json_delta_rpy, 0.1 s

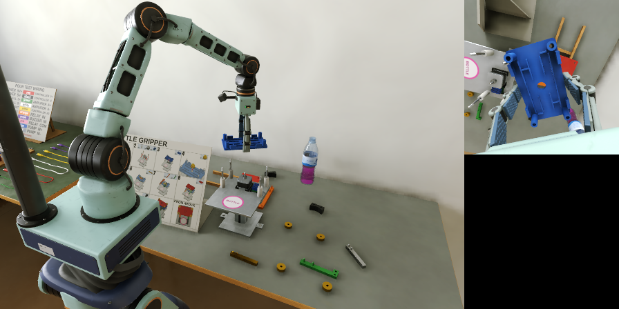R 525 -183 251, 0 1 -100, 85 52 0, 89. Base. Camera -457 -562 743, 81 35 -46, 40 -92 0

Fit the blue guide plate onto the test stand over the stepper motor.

{"arm": {"position": {"x": -22.5, "y": -10.5, "z": 9.4}, "rotation": {"roll": -0.1, "pitch": 0.2, "yaw": -5.8}, "grip": 0.57}}
